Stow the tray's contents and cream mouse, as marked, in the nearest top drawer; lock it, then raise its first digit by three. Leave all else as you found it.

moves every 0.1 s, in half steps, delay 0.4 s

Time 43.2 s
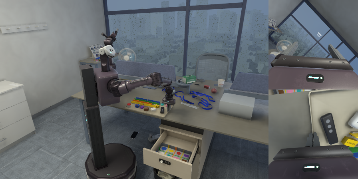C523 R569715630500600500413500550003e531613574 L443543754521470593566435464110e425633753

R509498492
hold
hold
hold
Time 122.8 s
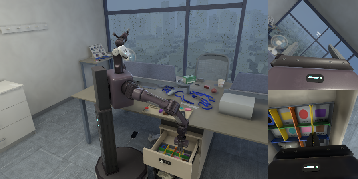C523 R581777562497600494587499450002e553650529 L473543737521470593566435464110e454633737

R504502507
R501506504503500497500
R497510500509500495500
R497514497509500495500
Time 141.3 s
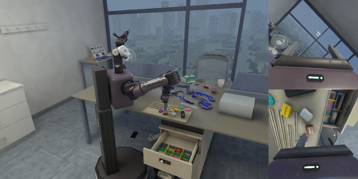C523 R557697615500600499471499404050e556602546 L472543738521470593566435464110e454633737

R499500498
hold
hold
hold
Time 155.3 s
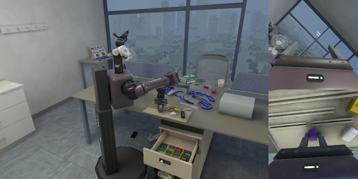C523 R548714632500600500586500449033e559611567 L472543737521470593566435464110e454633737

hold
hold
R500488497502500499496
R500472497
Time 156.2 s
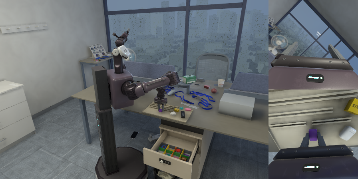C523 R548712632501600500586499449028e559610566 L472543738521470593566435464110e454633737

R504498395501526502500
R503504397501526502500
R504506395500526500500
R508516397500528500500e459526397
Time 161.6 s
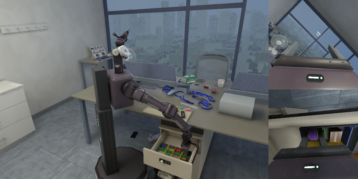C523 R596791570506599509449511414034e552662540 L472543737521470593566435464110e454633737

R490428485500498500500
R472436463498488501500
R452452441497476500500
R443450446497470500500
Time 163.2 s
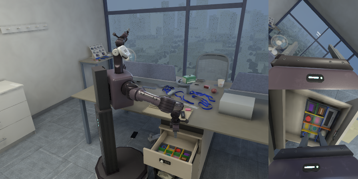C523 R569735570503600506486507401034e540632507 L473543737521470593566435464110e454633737

R475414552497486503518e532456539
R490428560497478503500e540440558
R508444569496472501500e544428575
R524462573496468501500e540426589
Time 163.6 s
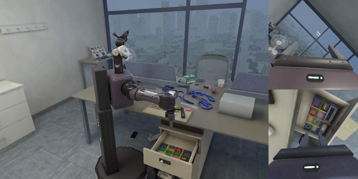C523 R561715579503600506496506400034e540626507 L473543737521470593566435464110e454633737

R537476576496466501500e535442593
R545484580497466500500e533464597
R549490579497466500500
R541498565497472500500
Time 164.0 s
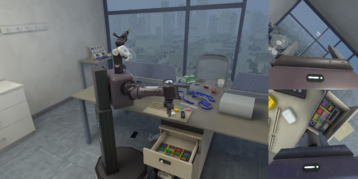C523 R560700593501600503514503401047e548614518 L473543737521470593566435464110e454633737

R527506545500480500500
R515514524502488499500
R506520508
R503514500
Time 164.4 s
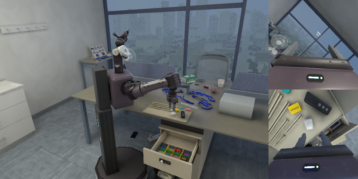C523 R571697611500600500539500408052e555604540 L473543738521470593566435464110e454633737

hold
R499498498500500500500
R497498497
R497500497
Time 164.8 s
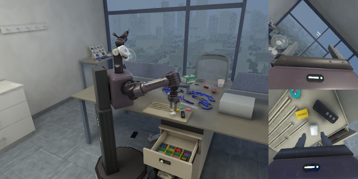C523 R574700616500600500546500411052e557605548 L472543738521470593566435464110e454633737

R499512496
R499524496500502500496
R499538496
R497548497
R497542497
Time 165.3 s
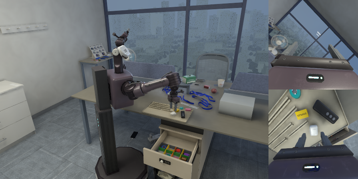C523 R574701616500600500546500411052e557606548 L472543737521470593566435464110e454633737

R497530497500500500497
R499514498
R499504498
hold
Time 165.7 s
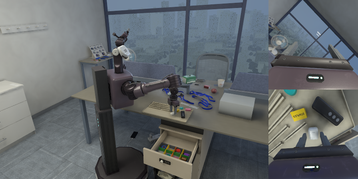C523 R574709616500600500545500411048e559610549 L472543737521470593566435464110e454633737

R500498497500500500496
hold
R499498498502500499496
hold
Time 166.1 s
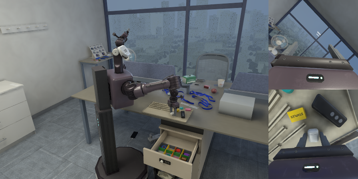C523 R574714615500600500545500411045e559612550 L472543737521470593566435464110e454633737

R499498498500500500496
hold
R499500498500500500496
hold
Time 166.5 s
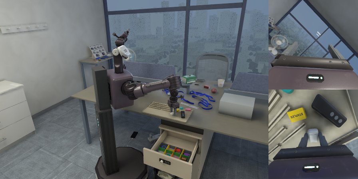C523 R574714615500600500545500411037e559612550 L472543737521470593566435464110e454633737

R497500497500500500496
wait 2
R499488498e498490504
R499472498e496482501
R499446498e492474494
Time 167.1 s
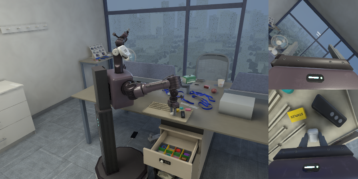C523 R574713615500600500545500411035e559612550 L472543737521470593566435464110e454633737

R495430491500502500500e487468485
R476442465500510500500
R458464436500516500500
R448484418500520500500
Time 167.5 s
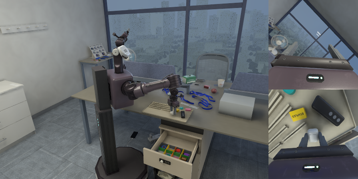C523 R574709615500600500545500411035e559610550 L472543737521470593566435464110e454633737

R445500411500522500500
R443516412500524503500
R445530421500528503500e467528426
R451552434500530500500e474534446
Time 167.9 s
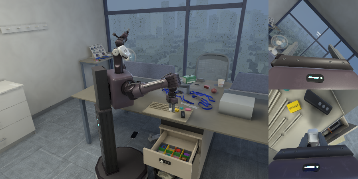C523 R568698606501600500537500407035e555605539 L472543738521470593566435464110e454633737

R459572451499532498500e486538465
R469588471500532500500
R477598488500530500500e515552506
R483602496500528500500e519566513
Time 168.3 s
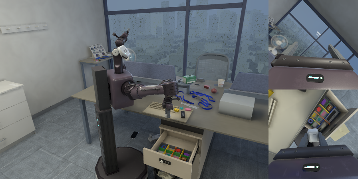C523 R556704587500600500518500402035e548610520 L472543737521470593566435464110e454633737

R486602499500528500500e518566516
R486600501502526499500
R486600501502526499500e512558521
R484600500500528500500e508566522
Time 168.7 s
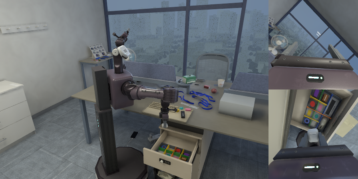C523 R549724582500600500494500400035e547620516 L473543737521470593566435464110e454633737

R483600498500528500500e509556524
R482600497502528499500
R483596496502526499500
R486586496502520499500
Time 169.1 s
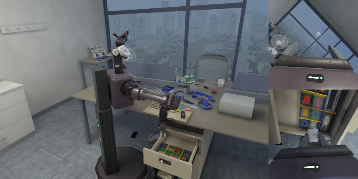C523 R547745582500600500476500403035e551634520 L472543737521470593566435464110e454633737

R490572498502514499500
R493550498500508500500
R496530498
R500512500
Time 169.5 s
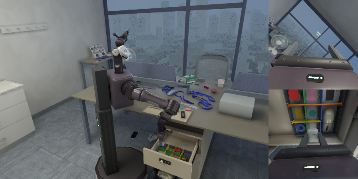C523 R543770581500600500454499411035e552647526 L473543737521470593566435464110e454633737

R499502498
hold
hold
R500510500
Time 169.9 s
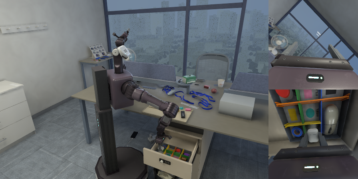C523 R542780581500600500449500414035e551655530 L473543737521470593566435464110e454633737

R501522502500500497500
R500534500e491528508
R499542498
R499536498
R500524500500500500510
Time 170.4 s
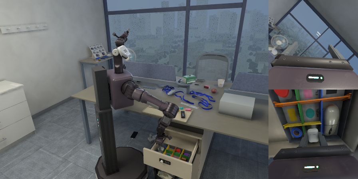C523 R542781581500600500449500414035e551656531 L472543737521470593566435464110e454633737

R500510500500500500504
R500502500
hold
hold
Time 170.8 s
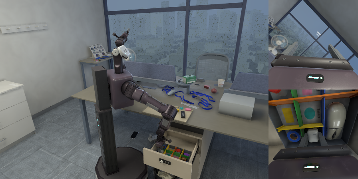C523 R542790581501600500449500414035e550662533 L472543737521470593566435464110e454633737

hold
hold
hold
R499486498
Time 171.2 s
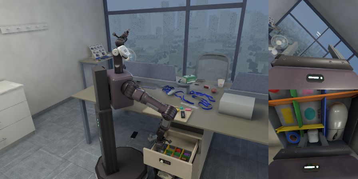C523 R542791581501600500449500414039e550663534 L472543737521470593566435464110e454633737

R499470498
R500446500
R503424497
R512408490
R523400481
R525398480500506500500e490440454
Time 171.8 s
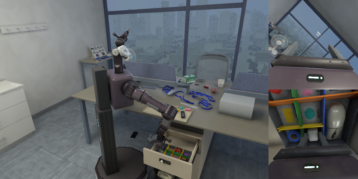C523 R542788581501600500449500414039e550661532 L472543737521470593566435464110e454633737

R523396487500512500500e489444462
R519396498498522501500
R514394507498530501500
R512392511500534500500
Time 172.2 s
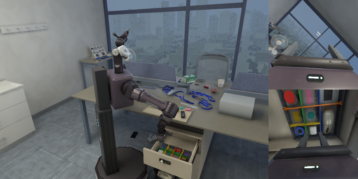C523 R545769579501600500449500414039e549650522 L472543737521470593566435464110e454633737

R510394512500534500500
R511394514498534501500
R514394514498534501500e507454505 Le498502501
R520400517498536501500e512438511
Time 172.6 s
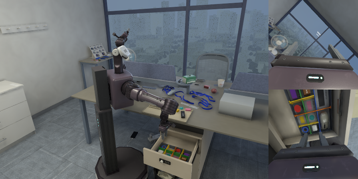C523 R549748578501600500439500421039e546639514 L472543737521470593566435464110e454633737

R528406524500538500511e514432527
R540420532500536500500e518430534
R548436536500536503500e519430544
R558452542500536503500e520434556
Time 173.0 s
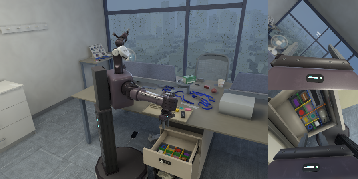C523 R552722582501600500419501442039e546631512 L473543737521470593566435464110e454633737

R567464546500536500500e523454562
R576476551499536498500e528474568
R583488556502536499500e527480576
R584494558502536499500e524480582
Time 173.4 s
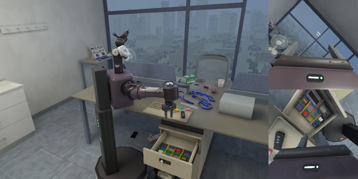C523 R561704589500600500406500467046e549615519 L472543737521470593566435464110e453633737

R583494553500534500500e522492583
R568500545500528500500e519506570
R548506533500522497500e513510554
R527514517500512497500
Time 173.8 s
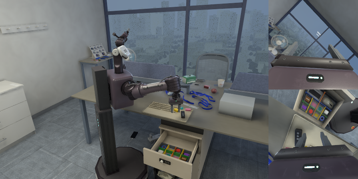C523 R578699600500600499400500495050e554607534 L472543737521470593566435464110e454633737

R511518504
R502512499
R499504498
hold
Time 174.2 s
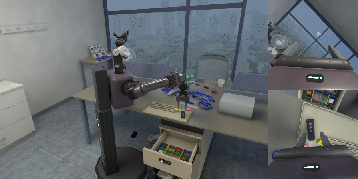C523 R593699611500600499402500517050e558607550 L473543738521470593566435464110e454633737

hold
R499510498
R499524496502502499496
R501540494
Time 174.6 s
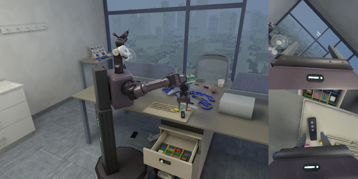C523 R594702612500600499402500519050e559608551 L472543737521470593566435464110e454633737

R499548496
R500540497
R499528498
R497514497501502502497
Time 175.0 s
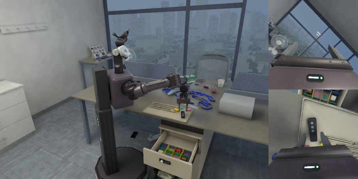C523 R595705612501600500402501520050e559610551 L472543737521470593566435464110e454633737

hold
R499498498
R499498498500498500496
hold
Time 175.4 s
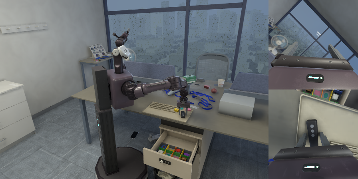C523 R595713612500600500402500519046e560615552 L473543737521470593566435464110e454633737

R499500498500500500496
hold
R499498498502500499496
hold
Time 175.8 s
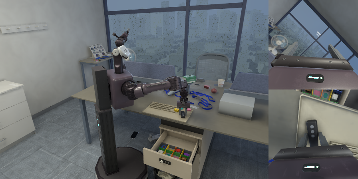C523 R595714611500600500402500520039e560615552 L472543737521470593566435464110e454633737

R499498498500500500496
hold
hold
hold
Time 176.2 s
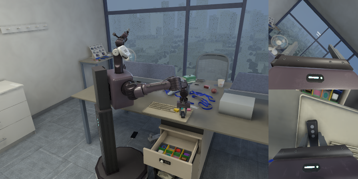C523 R595714611500600500402500520034e560615552 L472543737521470593566435464110e454633737

hold
R499486498
R499470498
R497446497e493470498
R491430495
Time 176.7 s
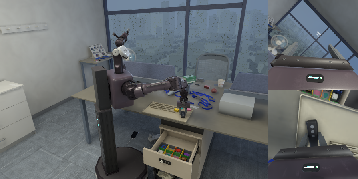C523 R595714611500600500402500520034e560615552 L472543737521470593566435464110e454633737

R464440472500492500500
R435464450498486501500
R422486437498482501500
R417498434498480501500e473498424
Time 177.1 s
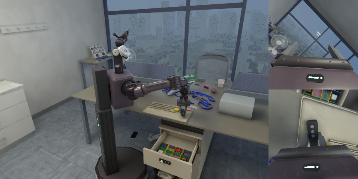C523 R595707611500600500402500520034e559611551 L473543737521470593566435464110e454633737

R414502434500480503500e469502425
R414504434500480503500e467510426
R418514433498478501500e466518427
R424526430498476501500e464528434
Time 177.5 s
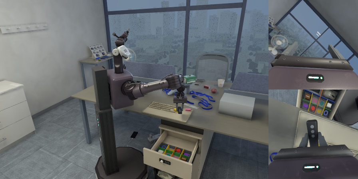C523 R583699602500600500401500511034e555607537 L472543737521470593566435464110e453633737

R438542434500474503500e466534443
R452556441500470503500
R469568450500468503500
R483578457498466501500
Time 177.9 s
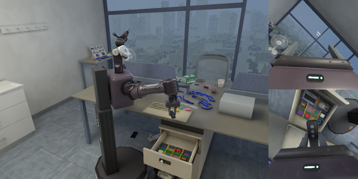C523 R564700587499600499400499494034e547609520 L472543737521470593566435464110e453633737

R498586463498464501500e498544491
R509594467498464501500e502556493
R514598470498466501500e504554499
R517598470500468500500e508546506 Le502502499
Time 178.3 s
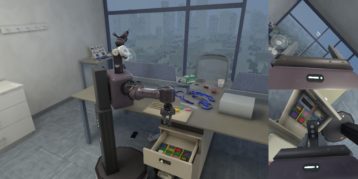C523 R554713574498600499404497472034e540618508 L472543737521470593566435464110e453633737

R521596469500466500500e508542509
R523592465500466500500
R528590459501470502500
R534584454500472500500e508536516
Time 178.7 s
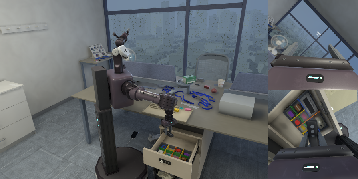C523 R555731567496600497414495450034e541629507 L473543737521470593566435464110e453633737

R539578447500472500500
R539574444500474500500
R534568454500478500500e511536522
R524562467500484500500e508538522
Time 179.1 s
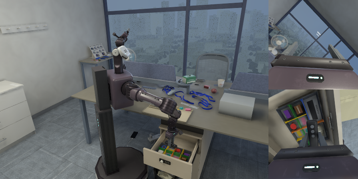C523 R561755559496600496431494428034e543637510 L473543737521470593566435464110e454633737

R512546480500492500500
R504528492
R499512498
hold
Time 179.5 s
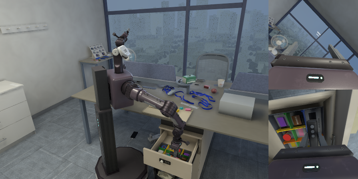C523 R569773547496600495446493416034e545644514 L473543737521470593566435464110e453633737

hold
hold
R498510501499500498500
R498522501
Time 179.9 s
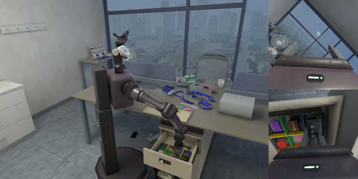C523 R571780544496600494450493414034e546649517 L473543737521470593566435464110e453633737

R497534500
R497540497
R497534497
R497522497499500498510
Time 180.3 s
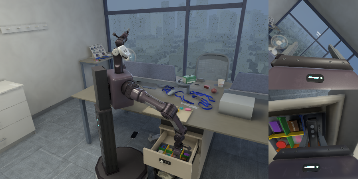C523 R571781545497600494449493414034e546650517 L473543737521470593566435464110e453633737

R499510498499500498504
R498502501500500500500
hold
R499498498
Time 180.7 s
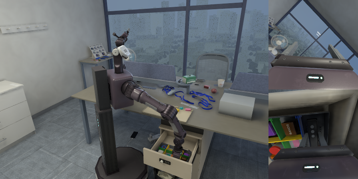C523 R571790544497600494449493414034e546655521 L473543737521470593566435464110e453633737

hold
hold
hold
hold
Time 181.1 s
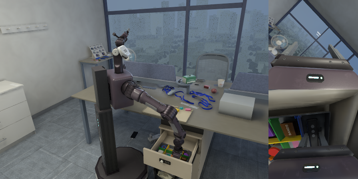C523 R571791544497600494449493414038e547656522 L472543737521470593566435464110e453633737

R498486501
R500470503
R503446503
R501422507
R495410525500504500500
R492408543500506500500
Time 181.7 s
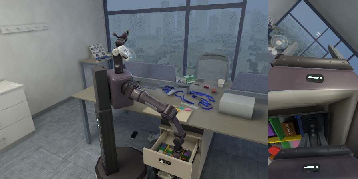C523 R571789544497600494449493414038e546655522 L473543737521470593566435464110e453633737

R488408551500506500500e499462486
R483406555500506500500e500466490
R479406553500504500500e497472490
R478406549500504500500e497472490
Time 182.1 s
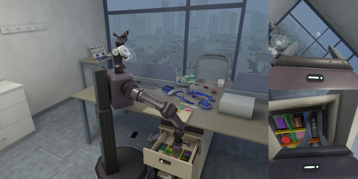C523 R570772548497600494448493415038e544646514 L472543737521470593566435464110e453633737

R476404546501504502500e499474496
R473404543e500476497
R471404540500502500500e503474500
R472402539500504500500
